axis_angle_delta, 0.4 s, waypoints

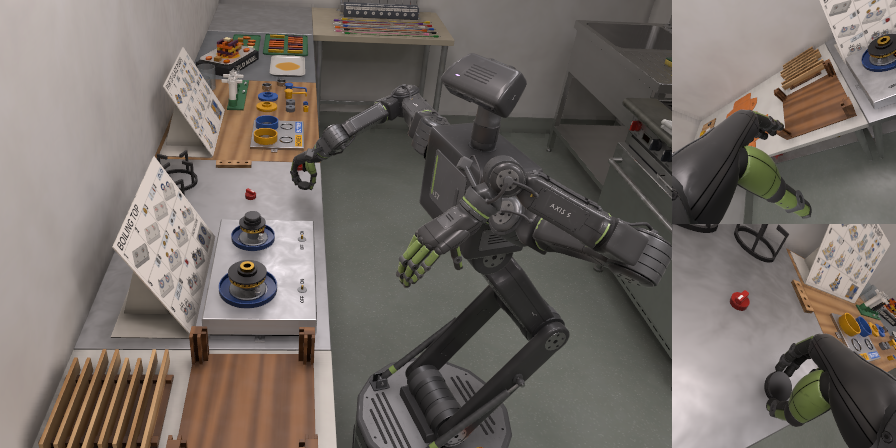R 323 -512 46, 0 -1 -100, 57 -82 1, 37, tips 15 18 124, 24 69 126, 7 71 126, -10 41 57, -21 41 52. L 331 373 355, 0 0 -100, -100 0 0, 96, tips 15 12 123, 21 -106 124, 4 -106 125, -13 -107 122, -28 -104 102. Base. Camera 827 1192 1060, -29 -78 -55, -95 31 5

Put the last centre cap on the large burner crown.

right position: 4.3 8.5 3.2; rotation: -0.01 0.00 1.00 9.9; gripper: 2.2; thumb: 0.1 1.3 -0.2; index: -0.1 -0.7 -0.1; middle: 0.0 -0.6 -0.2; ring: -0.1 0.0 0.0; little: 0.0 0.0 0.0
left position: 0.1 0.0 -0.1; rotation: -0.74 0.65 -0.19 0.1
base: 0.0 0.0 0.0
